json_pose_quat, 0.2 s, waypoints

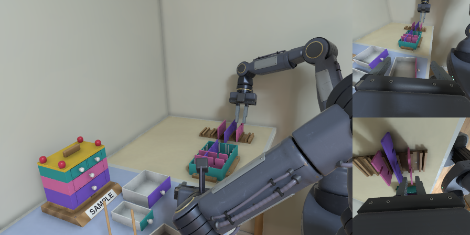R 430 -403 87, 4 43 -90, -100 10 1, 21. L 419 176 118, 18 -92 -36, -98 -17 -8, 110. Base. Camera 256 736 530, 36 -87 -34, -93 -37 -6
{"right": {"position": [0.430, -0.403, 0.087], "rotation": [0.162, -0.655, 0.722, 0.151], "gripper": 0.021}, "left": {"position": [0.419, 0.176, 0.118], "rotation": [0.342, 0.614, -0.548, 0.453], "gripper": 0.110}, "base": [0.000, 0.000, 0.000]}

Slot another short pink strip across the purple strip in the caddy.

{"right": {"position": [0.430, -0.404, 0.071]}, "left": {"position": [0.420, 0.176, 0.118], "rotation": [0.342, 0.614, -0.548, 0.454]}}
